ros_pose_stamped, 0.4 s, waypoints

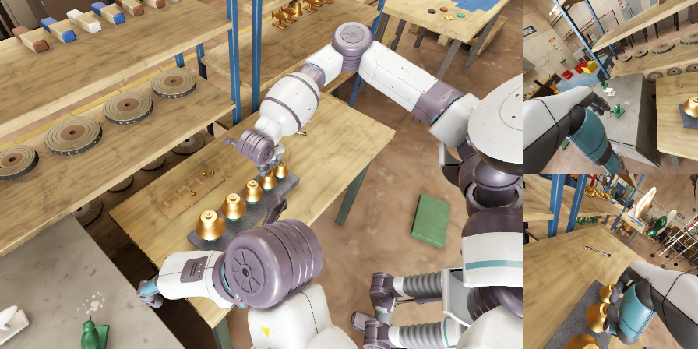R 647 -161 132, 1 0 -100, -29 -96 0, 0, tips 24 43 133, 27 70 136, 9 54 80. L 594 399 438, 0 -1 -100, -97 -24 0, 119, tips 21 14 152, 30 -130 154, 6 -130 154. Base. Camera 445 544 992, 20 -61 -77, -94 -34 3
right_pose: {position: {x: 0.6468, y: -0.1614, z: 0.1322}, orientation: {x: -0.989, y: 0.145, z: -0.003, w: 0.002}}
right_gripper: {position: 0.0000}
right_thumb: {thumb_x: 0.0242, thumb_y: 0.0429, thumb_z: 0.1330}
right_index: {index_x: 0.0272, index_y: 0.0705, index_z: 0.1363}
right_middle: {middle_x: 0.0090, middle_y: 0.0540, middle_z: 0.0803}
left_pose: {position: {x: 0.5937, y: 0.3991, z: 0.4383}, orientation: {x: 0.789, y: -0.615, z: 0.004, w: 0.002}}
left_gripper: {position: 0.1190}
left_thumb: {thumb_x: 0.0215, thumb_y: 0.0137, thumb_z: 0.1519}
left_index: {index_x: 0.0299, index_y: -0.1296, index_z: 0.1536}
left_middle: {middle_x: 0.0058, middle_y: -0.1301, middle_z: 0.1545}
base: {forward: 0.0000, left: 0.0000, turn_left: 0.000}

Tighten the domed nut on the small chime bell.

right_pose: {position: {x: 0.6460, y: -0.1604, z: 0.1291}, orientation: {x: -0.834, y: 0.552, z: 0.001, w: -0.002}}
right_thumb: {thumb_x: 0.0253, thumb_y: 0.0514, thumb_z: 0.1297}
right_index: {index_x: 0.0290, index_y: 0.0605, index_z: 0.1308}
right_middle: {middle_x: 0.0090, middle_y: 0.0560, middle_z: 0.0783}
left_pose: {position: {x: 0.5935, y: 0.3986, z: 0.4372}, orientation: {x: 0.789, y: -0.615, z: 0.004, w: 0.002}}
base: {forward: 0.0000, left: -0.0001, turn_left: 0.000}
